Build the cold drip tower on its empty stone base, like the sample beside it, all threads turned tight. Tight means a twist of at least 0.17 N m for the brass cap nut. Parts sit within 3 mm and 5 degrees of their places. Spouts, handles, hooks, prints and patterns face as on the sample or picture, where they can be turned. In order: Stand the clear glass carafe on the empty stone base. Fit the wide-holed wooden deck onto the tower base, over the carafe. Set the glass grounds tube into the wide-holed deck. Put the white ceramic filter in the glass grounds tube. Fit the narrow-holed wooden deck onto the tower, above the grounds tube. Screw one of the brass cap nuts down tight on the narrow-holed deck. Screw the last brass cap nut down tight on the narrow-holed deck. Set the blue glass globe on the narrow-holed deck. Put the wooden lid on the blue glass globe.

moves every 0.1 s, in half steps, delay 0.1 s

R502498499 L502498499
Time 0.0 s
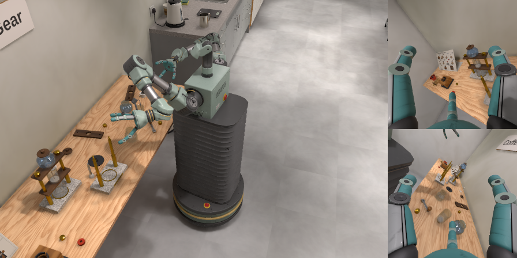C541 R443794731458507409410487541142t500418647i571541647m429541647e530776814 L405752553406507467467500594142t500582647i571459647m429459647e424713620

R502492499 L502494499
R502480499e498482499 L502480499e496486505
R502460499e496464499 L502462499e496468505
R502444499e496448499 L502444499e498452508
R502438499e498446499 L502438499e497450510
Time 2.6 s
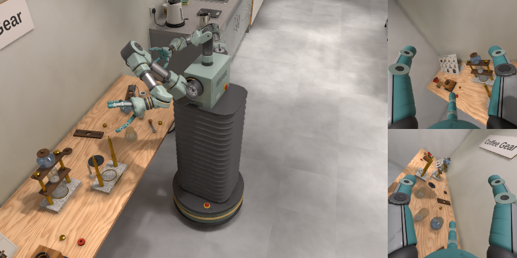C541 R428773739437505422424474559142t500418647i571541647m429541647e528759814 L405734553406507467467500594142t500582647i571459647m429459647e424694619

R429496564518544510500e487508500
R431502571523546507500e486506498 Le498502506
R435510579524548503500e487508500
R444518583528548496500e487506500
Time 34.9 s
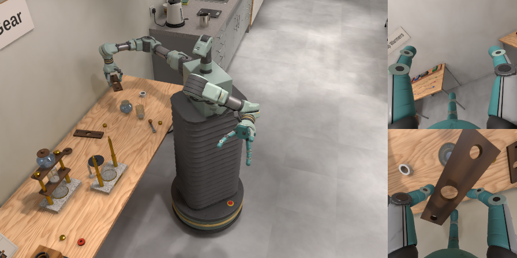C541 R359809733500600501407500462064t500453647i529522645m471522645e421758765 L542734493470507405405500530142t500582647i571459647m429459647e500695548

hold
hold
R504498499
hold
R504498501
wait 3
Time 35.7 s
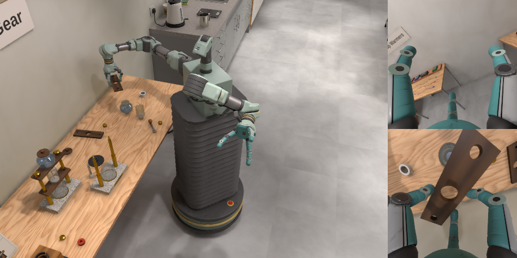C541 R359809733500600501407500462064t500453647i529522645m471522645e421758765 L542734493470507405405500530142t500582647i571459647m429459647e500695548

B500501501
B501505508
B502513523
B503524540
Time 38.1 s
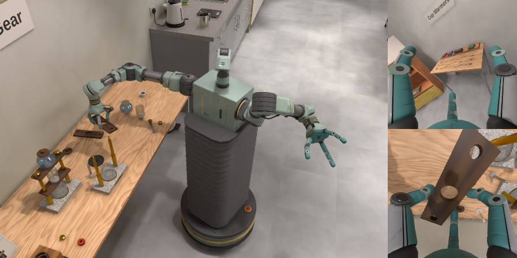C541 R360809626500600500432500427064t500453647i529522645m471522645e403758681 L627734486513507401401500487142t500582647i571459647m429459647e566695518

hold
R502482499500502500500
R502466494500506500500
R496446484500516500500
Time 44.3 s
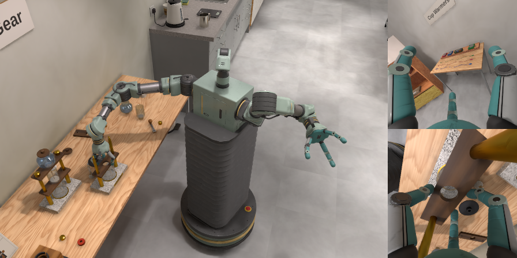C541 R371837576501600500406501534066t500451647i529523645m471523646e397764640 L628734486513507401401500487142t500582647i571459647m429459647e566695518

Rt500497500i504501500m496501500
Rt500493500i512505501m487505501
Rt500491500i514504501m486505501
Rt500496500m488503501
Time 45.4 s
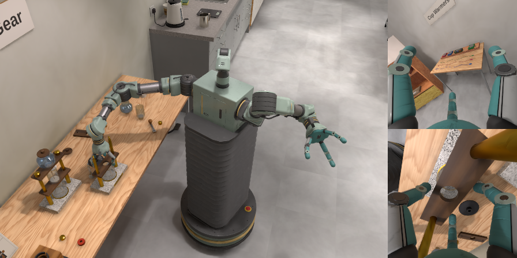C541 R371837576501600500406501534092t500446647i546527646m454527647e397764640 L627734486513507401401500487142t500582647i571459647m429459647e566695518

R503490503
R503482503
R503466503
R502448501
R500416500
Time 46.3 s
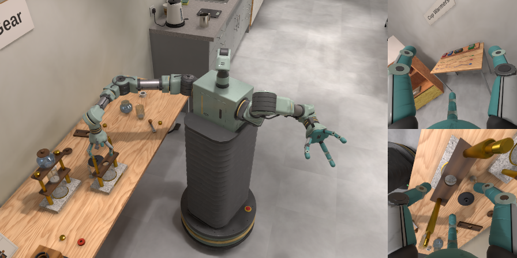C541 R371812576501600499406501534091t500447647i546527646m454527647e397751641 L627734486513507401401500487142t500582647i571459647m429459647e566695518

R498370514502496501500t500504500
R490404547502488501500t500505500i496497500m504497500
R483446585503480503500t500501500i499499500m501499500
R478490615505468504500t500505499i493496499m506496499
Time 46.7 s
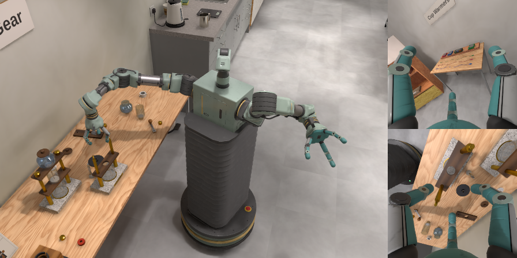C541 R369794582500600501404500528080t500452647i541524646m458524647e398743646 L628734486513508401401500487142t500582647i571459647m429459647e566695518

R478514621505460506500t500502500i499499500m502499500
R483526620507456504500t500505499i494497499m506497499
R490528618507454504500t500499500i502501501m499501500
R494528617509454505500t500499500
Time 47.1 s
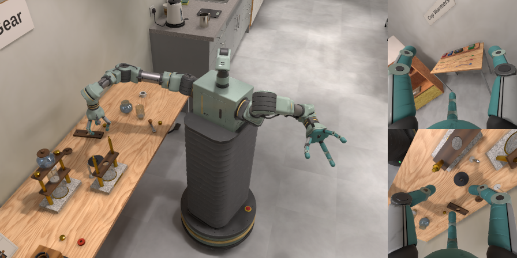C541 R365798604496600504400496502071t500456646i537521646m463521646e399748664 L627734486513507401401500487142t500582647i571459647m429459647e566695518

R498526616509454505500
R505528616509454505500
R509528616510454503500
R515528617510456503500
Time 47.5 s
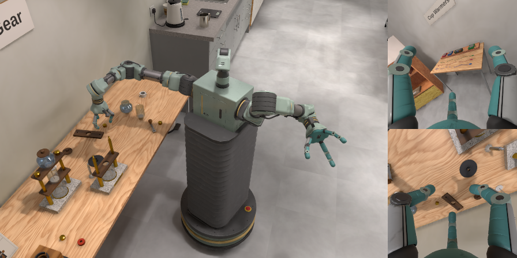C541 R365803624492599507404494474076t500454646i540523647m460523646e403754682 L627734486513507401401500487142t500582647i571459647m429459647e566695518

R519528616510456503500
R526528614510456503500
R531528612512454502500
R538528610512454502500
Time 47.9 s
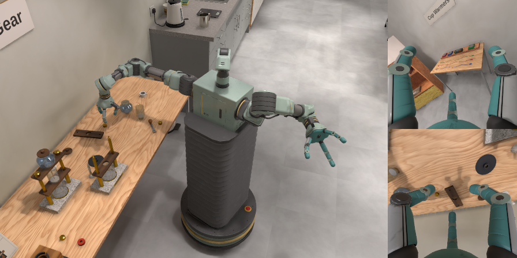C541 R368809645487599510415494448076t500454646i540523647m460523646e412760699 L627734486513507401401500487142t500582647i571459647m429459647e566695518

R542528609513454500500
R547528608513456500500e572532580
R552528605513456500500e577538577
R557528603513456500500e583544573
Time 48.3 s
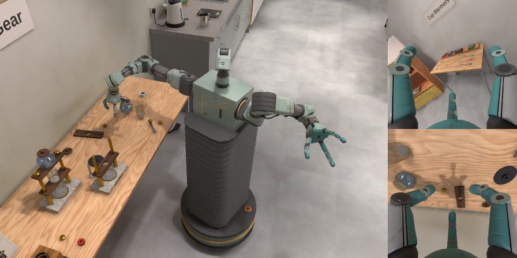C541 R376814664484598514433499426076t500454646i540523647m460523646e424765715 L627734486513507401401500487142t500582647i571459647m429459647e566695518

R562528600515454500500e591542571
R565528597515454500500e597546565
R569528596515456500500e606552559
R574526593515456498500e612556552
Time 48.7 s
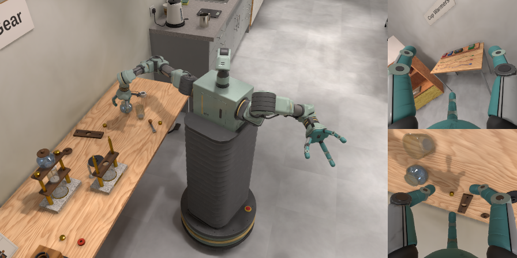C541 R385819680480597516453505412076t500454646i540523647m460523646e437771724 L627734486513507401401500487142t500582647i571459647m429459647e565695518

R579528593515458498500e620562544
R583530592515462498500e628566534
R582534589511470497500e631574523
R564544571509480498500
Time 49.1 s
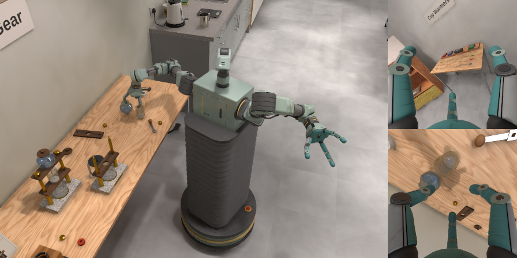C541 R400825699476595519478514403076t500454646i540523647m460523646e465786734 L627734486513507401401500487142t500582647i571459647m429459647e565695518

R541552550
R519546527e543536494
R507530512e521510500
R501512504
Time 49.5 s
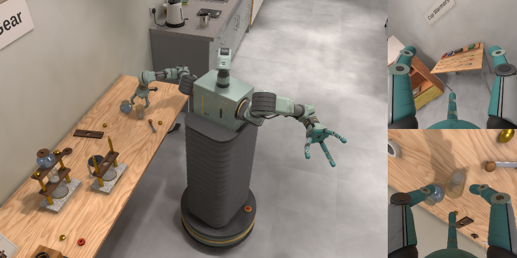C541 R405834705475595520482516403076t500454646i540523647m460523646e476794733 L628734486513507401401500487142t500582647i571459647m429459647e565695518

hold
R502498501500500500500
hold
R502498501
R502500501
R499506502
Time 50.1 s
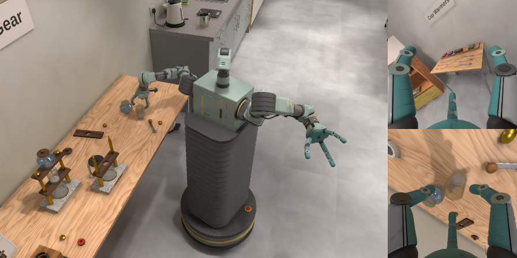C541 R405834706475595520483516403076t500454646i540523647m460523646e476794733 L627734486513507401401500487142t500582647i571459647m429459647e565695518

R498518501e502502499
R495536503e504502499
R494552505e506496502
R494560507e506498502
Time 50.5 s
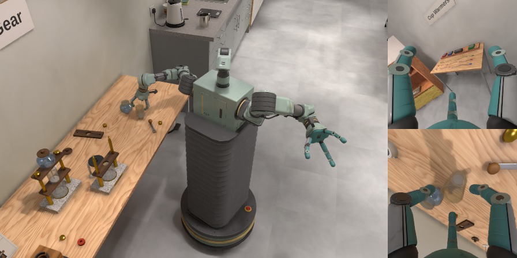C541 R404840706475595520482516403076t500454646i540523647m460523646e476794733 L627734486513507401401500487142t500582647i571459647m429459647e565695518

R494556507e503496503
R494544505e501498502
R497532503e499496502
R499518504e499492504
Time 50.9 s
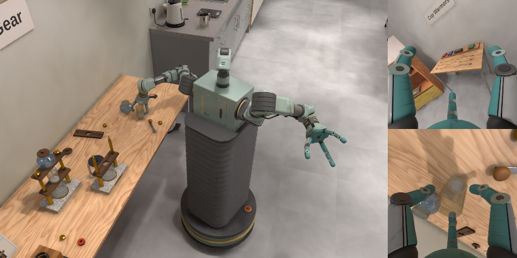C541 R403849707475595520482516403076t500454646i540523647m460523646e476794734 L627734486513507401401500487142t500582647i571459647m429459647e565695518

R499508502e497490503
R502502501e499490504
Re499494502
hold
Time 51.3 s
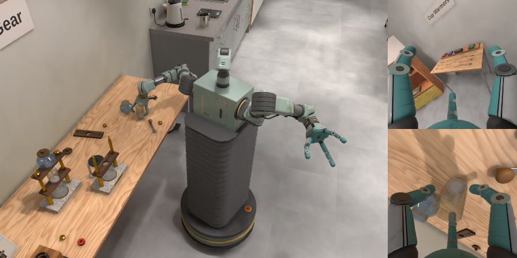C541 R403851707475595520482516403076t500454646i540523647m460523646e476792734 L627734486513507401401500487142t500582647i571459647m429459647e565695518

Rt500504500i496498500m504498500
Rt500505500
Rt500505500i495497500m504498500
Rt500505500i495497500m504498500
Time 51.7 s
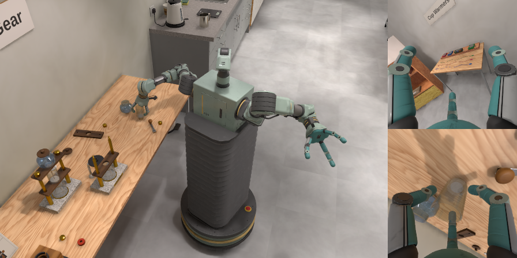C541 R403851707475595520482516403068t500458646i536521647m464521646e476792734 L627734486513507401401500487142t500582647i571459647m429459647e565695518

Rt500505500i495497500m504498500
Rt500505500i495497500m504498500
Rt500505500i495497500m504497500
Rt500505500i495497500m504497500
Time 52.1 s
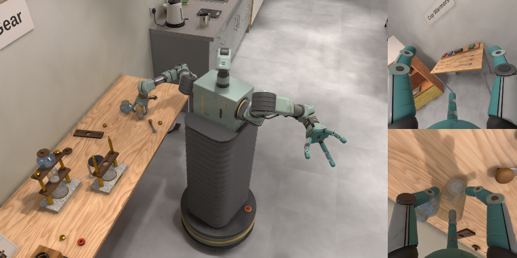C541 R403851707475595520482516403056t500464647i531518647m468519647e476792734 L627734486513507401401500487142t500582647i571459647m429459647e565695518

Rt500502500i495497500m504497500
Rt500503499i496497498m504498499
Rt500508498i490494496m510495497
Rt500513496i485491494m515492495
Ri484491494m515491495
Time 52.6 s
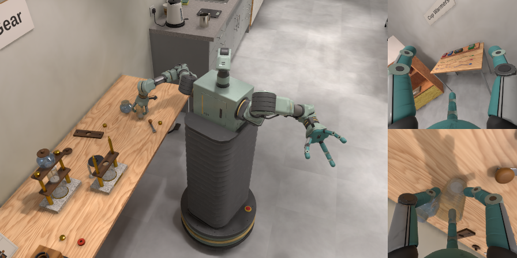C541 R403851707475595520482516403052t500466647i529516647m470518646e476792734 L627734486513507401401500487142t500582647i571459647m429459647e565695518

hold
hold
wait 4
R502492499e496486505
R502484499e491468510
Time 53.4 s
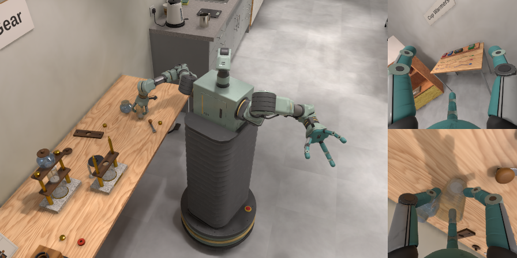C541 R403851707475595520482516403052t500466646i528516646m470518646e476792734 L627734486513507401401500487142t500582647i571459647m429459647e565695518

R501468498e485448514
R500448500500498500500e485442514
R498416499500496500500e487432515
R495390496500494500500e485426514
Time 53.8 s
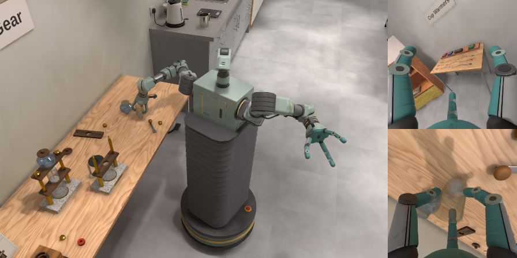C541 R403845707475595520483516403052t500466646i528516646m470518646e473782737 L627734486513507401401500487142t500582647i571459647m429459647e565695518

R490372491500492500500e476416510
R481368486500488500500e471420506
R471370479500484500500e459420498
R459374471500480500500e448426493
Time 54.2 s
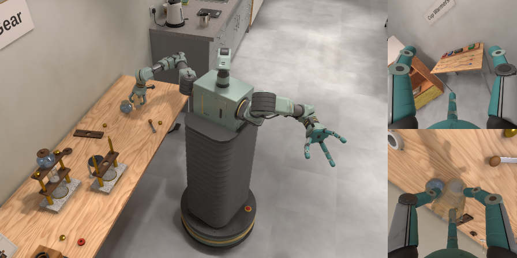C541 R400823705474595519489516402052t500466646i528516646m470518646e469768738 L627734486513507401401500487142t500582647i571459647m429459647e565695518

R447384461500480500500e434434484 Le502498501
R433394453500480500500e420446476
R421412445500480500500e406456465
R410426438500480500500e396472456
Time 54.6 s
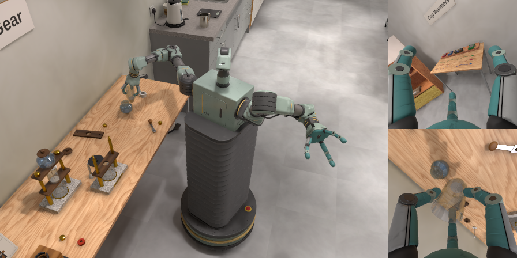C541 R390803697472595515501516401051t500466646i528516646m470518646e455757734 L627734486513507401401500487142t500582647i571459647m429459647e565695518

R402446431500478500500
R397460427499480502500
R395476425499480502500
R396486421499480502500e395516425
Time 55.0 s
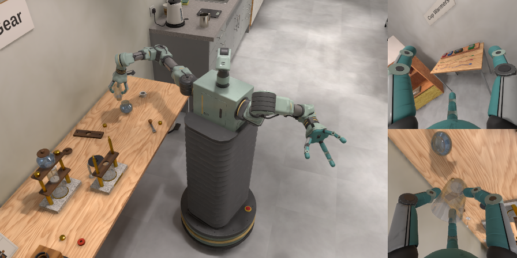C541 R375795686471595512512516402051t500466646i528516646m470518646e441755727 L627734486513507401401500487142t500582647i571459647m429459647e565695518

R403492414499480502500i486490495m514490495
R410494404499480502500
R423494395499480502500
R438496385499478502500
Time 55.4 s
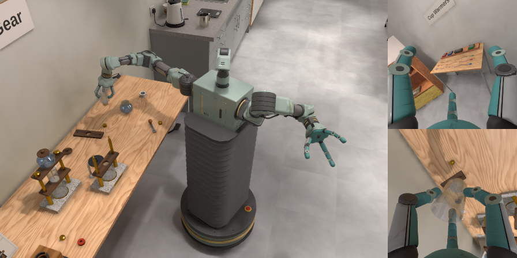C541 R354793669470595507526515405051t500466646i528516647m470517646e419758709 L627734486513507401401500487142t500582647i571459647m429459647e565695518

R458496377499478502500
R474496371499480502500
R492496368500480500500
R504494368500480500500
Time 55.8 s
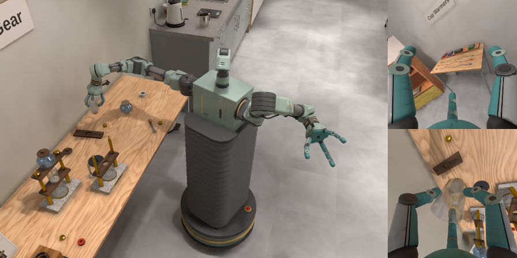C541 R346793647469595503538515409051t500466646i528516647m470517646e408759693 L627734486513507401401500487142t500582647i571459647m429459647e566695518

R519494368499480502500
R529494369499480502500e466498419 Le496502499
R539496372499478502500
R546494374500478500500
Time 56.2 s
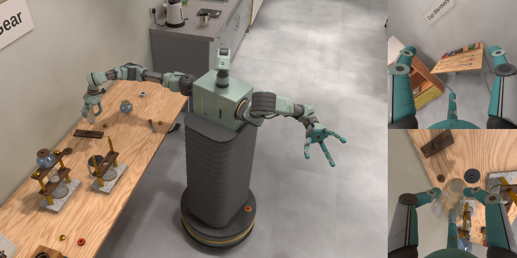C541 R349793623469595500549516414051t500466646i528516647m470517646e402760678 L627734486513507401401500487142t500582647i571459647m429459647e566695518

R554496376500478500500
R560496378500480500500
R563496379500480500500
R567500382498480499500
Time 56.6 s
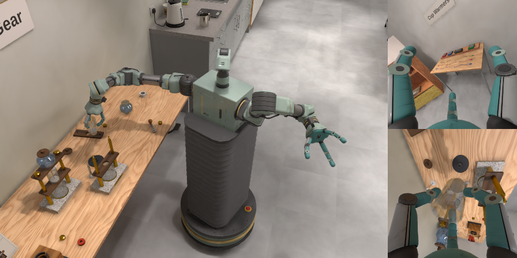C541 R357793603469595496559516420051t500466646i528516647m470517646e399759668 L627734486513507401401500487142t500582647i571459647m429459647e566695518

R567512387498482499500
R565532394498484499500
R554562410500488500500
R542586431500492500500
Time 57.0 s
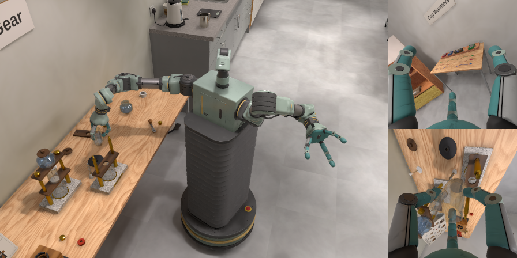C541 R370797580470595492568515428051t500466646i528516647m470517646e397761650 L627734486513507401401500487142t500582647i571459647m429459647e566695518

R527592458500494500500
R515582479
R506556495
R504532501
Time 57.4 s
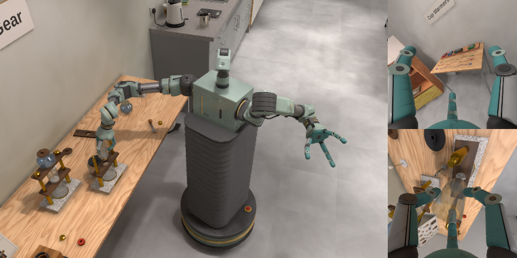C541 R374813572470595492570516431051t500466646i528516647m470517646e397770647 L627734486513507401401500487142t500582647i571459647m429459647e566695518

R503512503
hold
hold
hold
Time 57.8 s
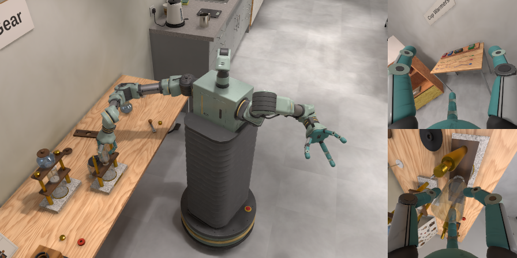C541 R374816572470595491570515431051t500466646i528516647m470517646e397771647 L628734486513507401401500487142t500582647i571459647m429459647e566695518

R499496502
hold
R499500504
R499504504
R499512502
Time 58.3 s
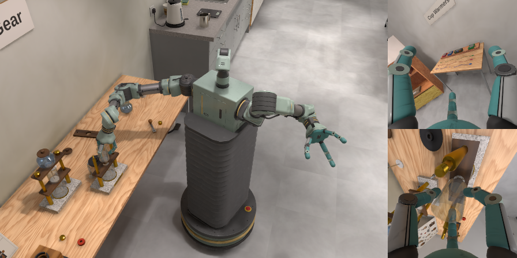C541 R374816572470595491570515431051t500466646i528516647m470517646e397771647 L627734486513507401401500487142t500582647i571459647m429459647e566695518

R501518502
R502526501
R504530501
R502528501
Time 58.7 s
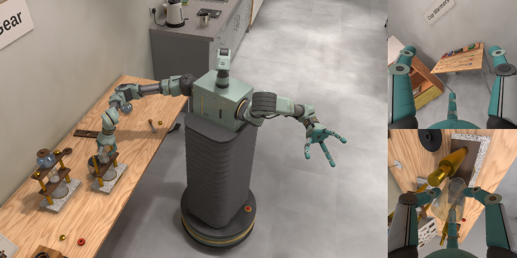C541 R374820573470595491570515431051t500466646i528516647m470517646e398773647 L627734486513507401401500487142t500582647i571459647m429459647e566695518

R501522502
R501512502
R501506502m513489495
hold
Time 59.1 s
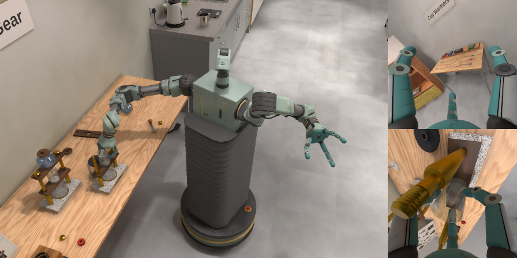C541 R374824573470595491570515431051t500466646i528516647m470517646e398775648 L627734486513507401401500487142t500582647i571459647m429459647e566695518

R502498501
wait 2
Rt500506498i493495498m507495498
Rt500501500i500500501m501500500
Rt500499500i501501500m499501500
Rt500498500i502501500m498501500
Rt500497500i503502500m497502500
